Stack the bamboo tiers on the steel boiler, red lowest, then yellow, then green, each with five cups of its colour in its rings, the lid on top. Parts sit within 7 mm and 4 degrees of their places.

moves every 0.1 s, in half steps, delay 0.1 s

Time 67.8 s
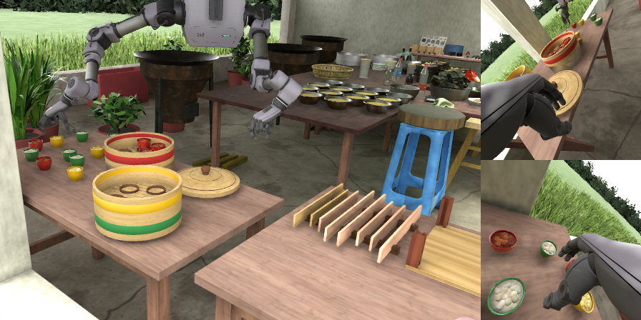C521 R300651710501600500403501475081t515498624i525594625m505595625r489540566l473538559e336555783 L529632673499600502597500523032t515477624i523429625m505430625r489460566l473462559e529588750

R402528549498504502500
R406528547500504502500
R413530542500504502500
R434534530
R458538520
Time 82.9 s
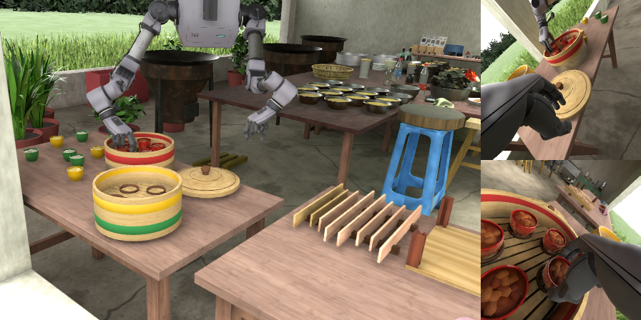C521 R394648655500600501589500454053t515513624i524580625m505580625r488543556l472540551e372594743 L523632665499600502597500523032t515477624i523429625m505430625r489460566l473462559e523588742

R504510500t499500500i500501500m500501500
R502502500t499500500
Rt500499500i500501500m500501499
Ri500501500m500501500
R500492500t500495500i500505500m500505500
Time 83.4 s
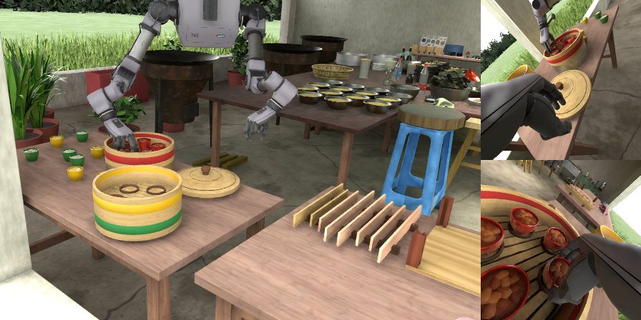C521 R395650655500600501589500454057t514510624i524582625m505582625r488543556l472540551e373594743 L523632665499600502597500523032t515477624i523429625m505430625r489460566l473462559e523588742

R500482500500498500500t500494500i501507500m500506500r500498505l500499504
R504458500t501496500i500505500r500497506l501498506
R514440499500496500500r500498507l501498507
R548442498500484500500r500499505
R584454496500474500500r500500504l500500503 L502500500
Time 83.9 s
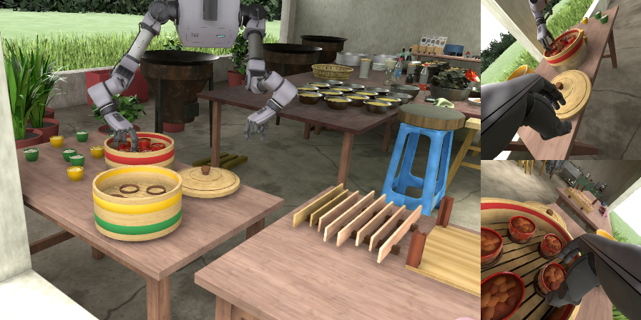C521 R397640654500600500590500456068t515505624i524588625m505588625r489540563l473538557e372594742 L523632665499600502597500523032t515477624i523429625m505430625r489460566l473462559e523588742

R606470494500468500500 L504500500
R610480494500466500500 L504500500498502498500
R610488494500464500500 L500502500
R612494494500466500500
R614496494502466500500
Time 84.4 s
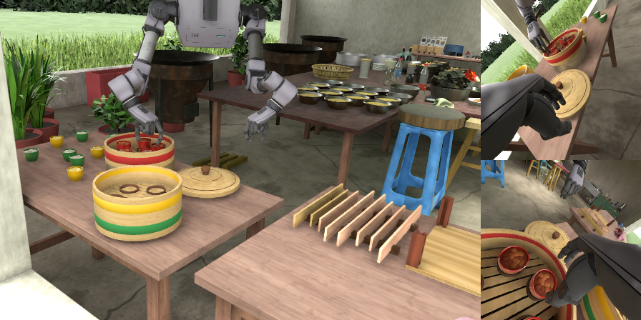C521 R424634653500600500599500485068t515505624i524589625m505588625r489540566l473538559e399597732 L523632665500600501598500522032t515477624i523429625m505430625r489460566l473462559e523588742

R614494494502464500500
R608494494500466500500 L502500500
R598496495498470500500
R582496497500474500500 L500502502
R562496496500480500500 L500502500498500500500
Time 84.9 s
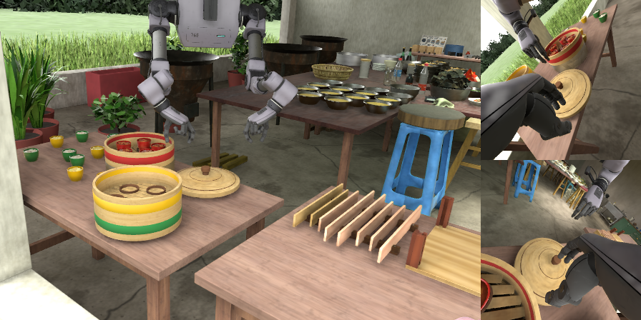C521 R453633651500600500599500515068t515505624i524589625m505588625r489540566l473538559e423591722 L524632665500600501598500522032t515477624i523429625m505430625r489460566l473462559e523589742

R534498497
hold
R498500502500500500500
R498500500
hold
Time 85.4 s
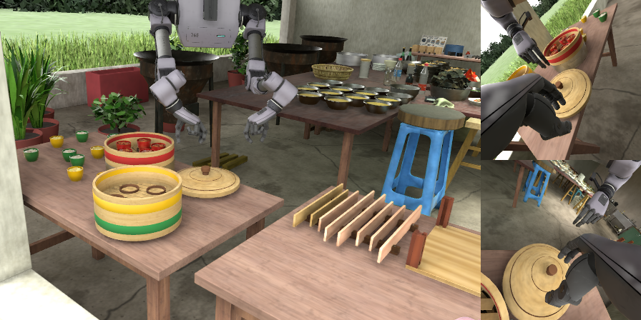C521 R459632651500600500598500522068t515505624i524589625m505588625r489540566l473538559e427589721 L524633665500600500598500522032t515477624i523429625m505430625r489460566l473462559e523589743

B505500496
B515499490
L500498496 B526498482
B537498475
B546497469
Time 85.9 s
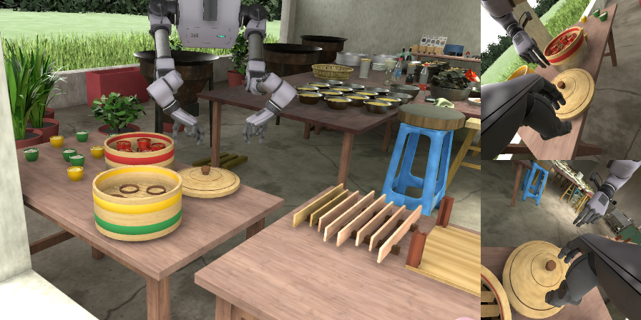C521 R455633644500600500598500519068t515505624i524589625m505588625r489540566l473538559e425589713 L520633656500600500598500518032t515477624i523429625m505430625r489460566l473462559e522589730

B554496463
B559495459
B564495456
B568494453
B568494453
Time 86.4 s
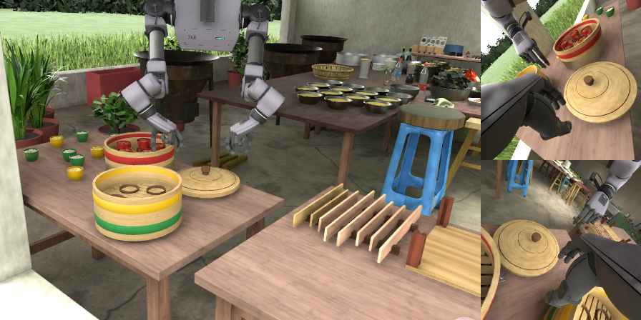C521 R436633616500600500600500504068t515505624i524589625m505588625r489540566l473538559e416589688 L502633618500600500600500504032t515477624i523429625m505430625r489460566l473462559e515589690

B568494453
B566494454
B563495457
B555496462
B548496466
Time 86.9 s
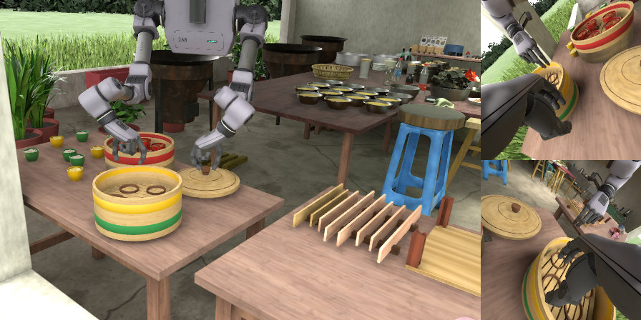C521 R409632587500600500599500487068t515505624i524589625m505588625r489540566l473538559e403589662 L475632578500600500599500487032t515477624i523429625m505430625r489460566l473462559e500589648

B541497471
B532498478
B521499486
B510499493
hold
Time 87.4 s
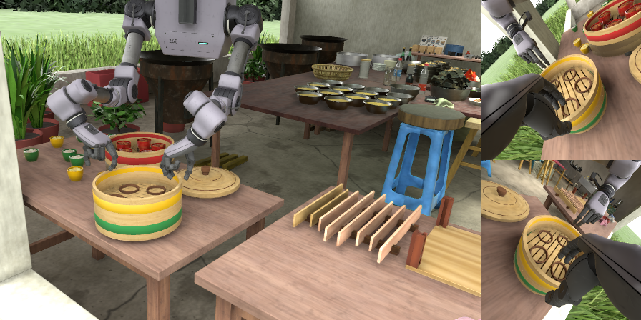C521 R395632575500600500598500479068t515505624i524589625m505588625r489540566l473538559e396589653 L460632561500600500598500479032t515477624i523429625m505430625r489460566l473462559e492589632

hold
hold
hold
hold
hold
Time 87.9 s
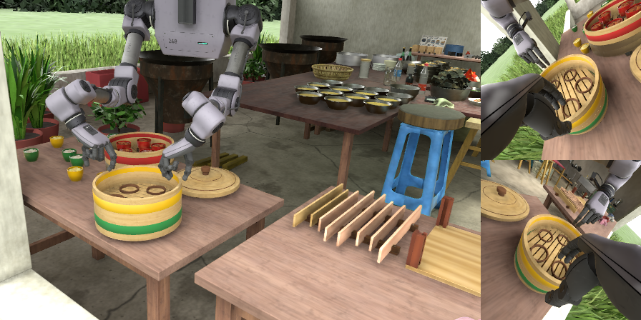C521 R395632575500600500598500479068t515505624i524589625m505588625r489540566l473538559e395589652 L459633561500600500598500478032t515477624i523429625m505430625r489460566l473462559e492589631

R500510502t500501500m500499500 L502510502
R500520502t500504500i500496500m500496500 L502520504
R500518504t500508500i499493500m500492500
Rt500510500i499490500m500490500 L500506502
Rt500511500i499490500m500490500
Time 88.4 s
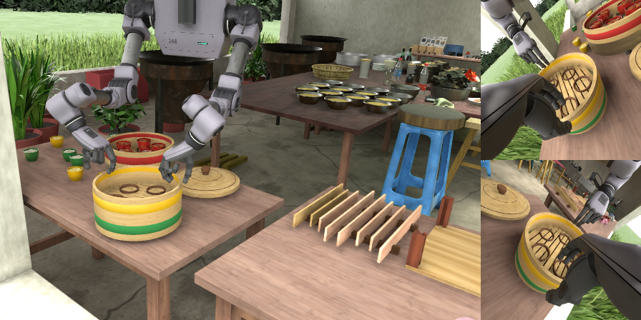C521 R395635576500600500598500479061t515509624i524585625m505584625r489540566l473538559e395589653 L460635562500600500598500478032t515477624i523429625m505430625r489460566l473462559e492589632

Rt500510500i499489500m500490500
Rt500508500i500495500m500495500
Rt500503500i500496500m500496500
Rt500499500m500499500
R502500500t500504499i500495499m500496499r500500499l500500499
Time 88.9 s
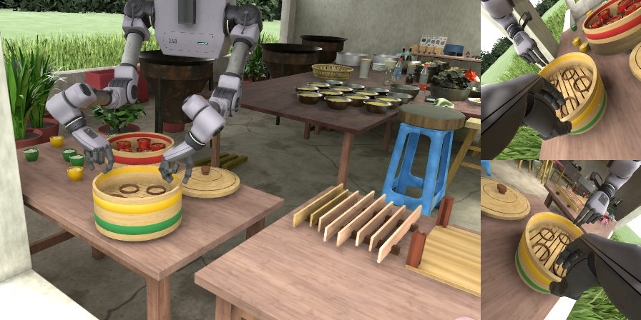C521 R395635576500600500598500479034t515522625i523571626m505571625r489540566l473538559e395589653 L460635561500600500598500478032t515477624i523429625m505430625r489460566l473462559e492589632

Rt500501500i500499500m500499500r500500501l500499500
Rt500503500i500499500m500499500r500500501
Rt500499500i500501500m500501500l500500501
Ri500501500m500501500
R500512500t500503500i500497500m500497500 L500512500t500497500i500503500m500503500
R500532500500502498500t500504500i500496500m500496500 L500532500t500496500i500504500m500505500
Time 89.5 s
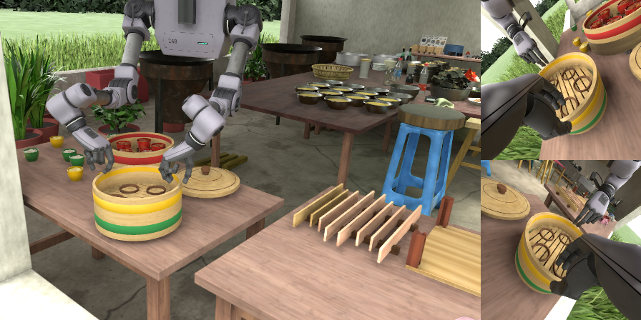C521 R395635576500600500598500479031t515523624i523570625m505570625r489540567l473537560e396589653 L460635561500600500598500478032t515477624i523429625m505430625r489460566l473462559e492589632

R498544500t500504500i500495500m500495500 L502544500t500496500i500504500m500505500
R498546500t500504500i500495500m500495500 L500544500t500496500i500504500m500505500
R500538500t500504500i500495500m500495500 L500538498500500500500t500496500i500504500m500505500
R502526500i500495500m500495500 L500526500i500504500m500505500
R500514500t500504500i500495500m500495500 L500514500t500497500i500504500m500505500
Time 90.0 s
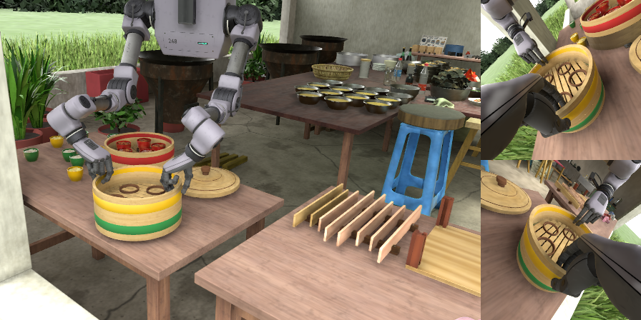C521 R395646576501600500598499478017t515530624i522562625m505562625r489540567l473538560e395589653 L460646561500600500598500478018t515470624i522436625m505438625r489460566l473462559e492589631

Ri500495500m500495500 L500506500t500497500i500504500m500505500
Rt500504500i500495500m500498500 Lt500496500i500504500m500505500
Rt500504500i500498500m500501500 Lt500496500i500505500m500501500
Rt500504500i500500499 Lt500496500i500505500
Rt499504500i500500499 Lt500496500i500500499
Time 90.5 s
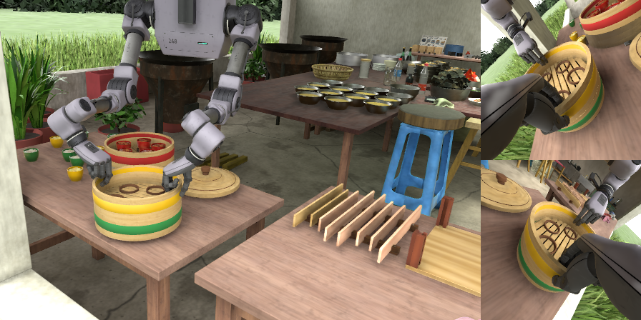C521 R395647576501600500598499478008t516535624i521558626m505560626r489540567l473538560e395589653 L460647561500600500598500478008t515465624i521442626m505442626r489460566l473462559e492589631

Rt499504500 Lt500496500i500499499
Rt500501500m500499500 Lt500495498i500505499m500505498
Rt502512496i499493498m500493497r500500498l500500498 Lt502483493i499513496m500511495r500500498l500500498
Rt503524489i499487495m500487494r500500497 Lt503473486i498519493m500516491r500500497
Rt504531484i499482492m500484491r500500497l500500497 Lt504470485i498518492m500516491r500500497l500500497
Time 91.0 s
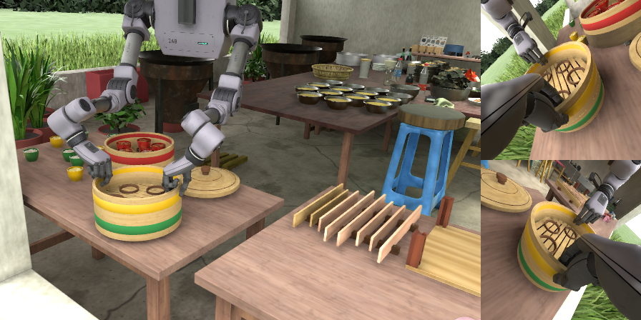C521 R395647576501600500598499478004t515539624i521558625m505559625r489540565l473538559e395589653 L460647561500600500598500478003t515462624i521443625m505444625r489460565l473462558e492589631

Rt504529485r500500497 Lt504470485r500500497
Rt505529485m500484492r500500497l500500498 Lr500500497l500500498
Rr500500497l500500498 Lr500500497l500500498
Rr500500497l500500498 Lr500499497l500500498
R500498498
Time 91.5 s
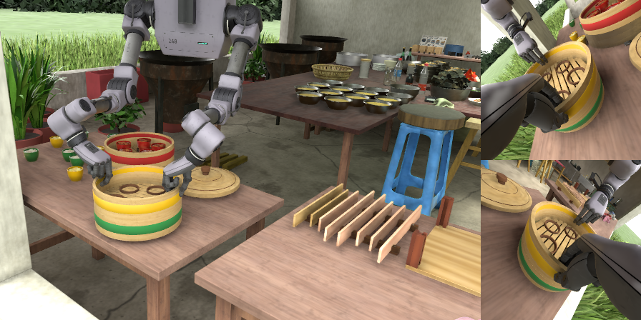C521 R395647576501600500598499478003t515540624i521557625m505558625r489540560l473538555e395589653 L460647561500600500598500478002t515462623i521444625m505444625r489459560l473462555e492589631

Rr500501497l500501498 Lr500499497l500499498
hold
hold
R500484500r500501499l500501498 L500486500t505470485m500515492r500499499l500499499
R500468500500500502500 L500468500
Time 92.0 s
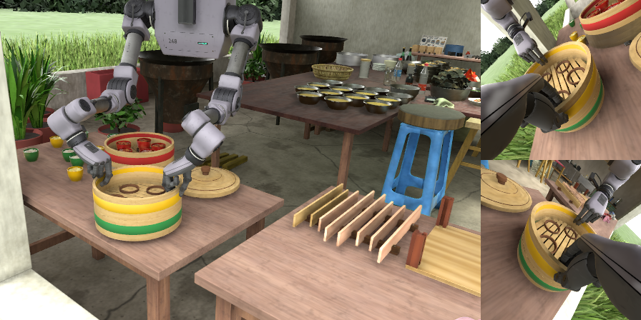C521 R395647576501600500598499478003t515540624i521557625m505558625r488541557l473539553e395589653 L460647561500600500598500478002t515462623i521444625m505444625r488458556l473461552e492589631

R500450498 L500450498
R500436498r500501499l500501499 L500436498l500499499
R500428498 L500428500
R500428500 L500428500
R500440500 L500442500
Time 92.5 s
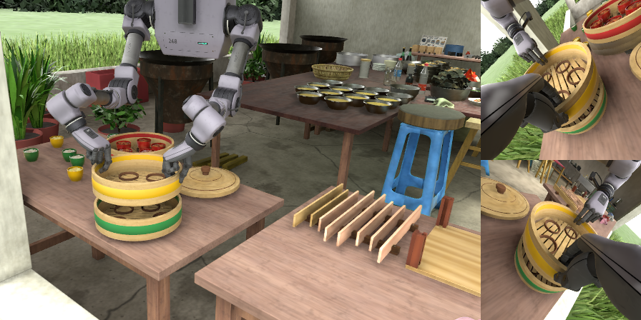C521 R395631576500600500598500478003t515540624i521557625m505558625r488543556l472540551e396589653 L460632561500600500598500479002t515462623i521444625m505444625r488457556l472460551e492589632

R500454500 L500454498
R498474498 L500474498
L500490500
R500500500
hold
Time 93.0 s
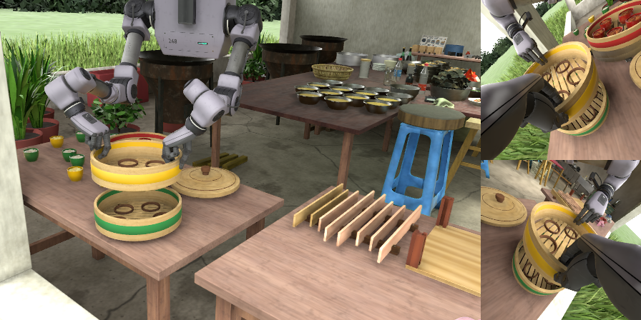C521 R395623576500600500598500478003t515540624i521557625m505558625r488543556l472540551e395588652 L460624561500600500598500478002t515462623i521444625m505444625r488457556l472460551e492588631

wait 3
R500500500t506530485i499483493
hold
hold
B499500499
B494501494
B485504482
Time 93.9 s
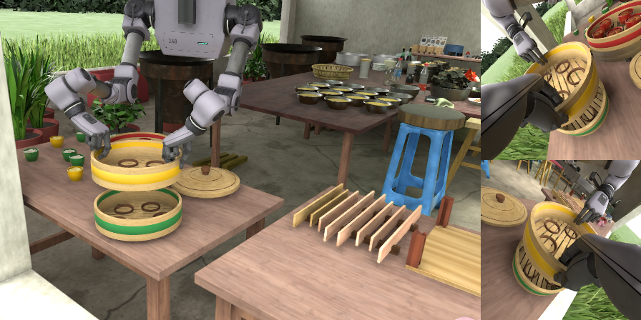C521 R395624576500600500598500478003t515540624i521557625m505558625r488543556l472540551e396588653 L460624562500600500598500478002t515462624i521444625m505444625r488457556l472460551e491588631

B475508469
B465511456
B456514445
B449516437
B443519429
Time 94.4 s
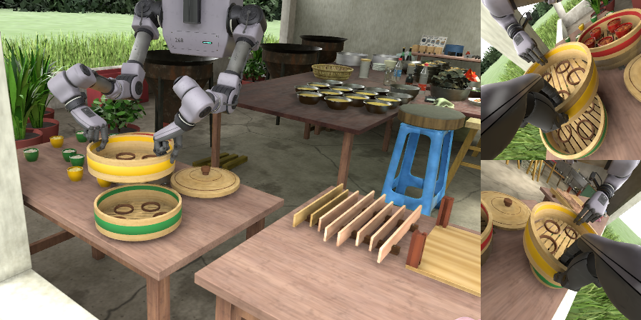C521 R387624597500600500594500466003t515540624i521557625m505558625r488543556l472540551e397588673 L450624575500600500594500466002t515462624i521444625m505444625r488457556l472460551e490588640

B440520424
B438521422
B439521422
B440521424
B445519431
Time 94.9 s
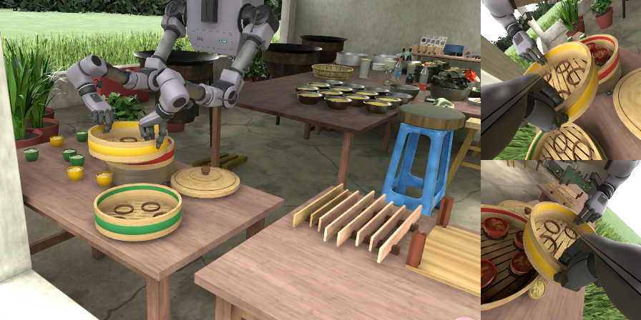C521 R379623649500600500581500441003t515540624i521557625m505558625r488543556l472540551e410588718 L433624610500600500581500442002t515462624i521444625m505444625r488457556l472460551e490588661

B448517436
B457514446
B465511456
B475508467
B485504481
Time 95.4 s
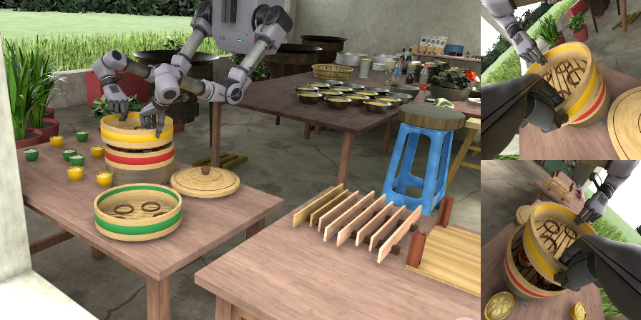C521 R384624689500600500566500425003t515540624i521557625m505558625r488543556l472540551e429588750 L429624640500600500567500425002t515462624i521444625m505444625r488457556l472460551e495588677

hold
hold
hold
hold
hold
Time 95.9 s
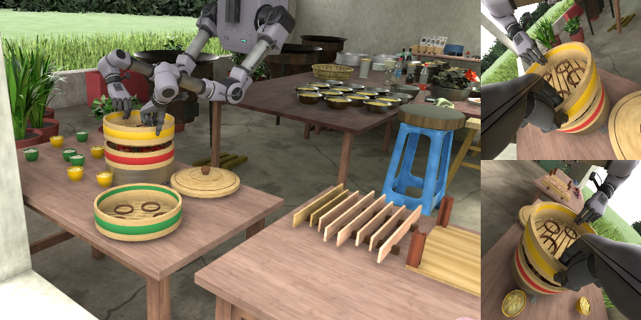C521 R385624695500600500564500423003t515540624i521557625m505558625r488543556l472540551e432588755 L428624644500600500564500423002t515462624i521444625m505444625r488457556l472460551e495588679

R498514502 L498514502500500498500
R498528504502500498500t507530485i499482492m500485493 L496528504502500498500
R499532506 L499530506502500498500
R498522502 L500522502
R500514498 L500514500
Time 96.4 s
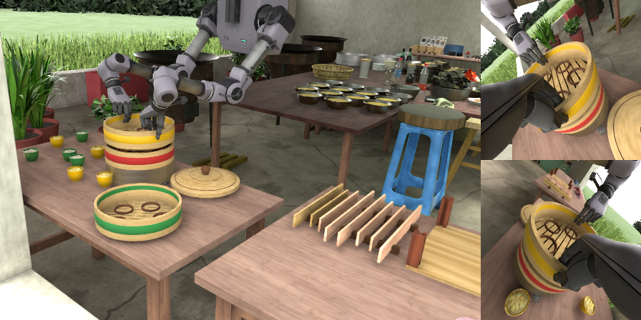C521 R385629696501600501564500423003t516540624i521557625m505558625r488543556l472540551e432589756 L428629645501600501564500423002t515462623i521444625m505444625r488457556l472460551e495589680

R500510498500502500500 L500510498
R500506500
hold
hold
hold
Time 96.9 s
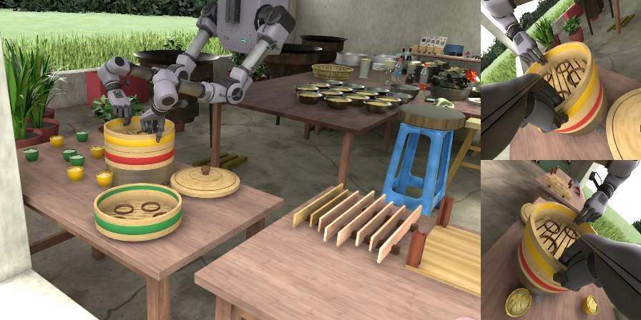C521 R385631696501600501564500423003t516540624i521557625m505558625r488543556l472540551e432589756 L428631645501600501564500423002t515462623i521444625m505444625r488457556l472460551e496589680

hold
R498502498t503516494i499491497m500492497 L498504498t503484494i499509497m500507497
R498506498500500502500t500499500i500499500m500499500 L498506498t500501500i500501500m500501500
Ri500501500m500501500 L498504498498500502500i500499500m500499500
hold
Rt500500499i500501500m500501500 Lt500500499i500499500m500499500
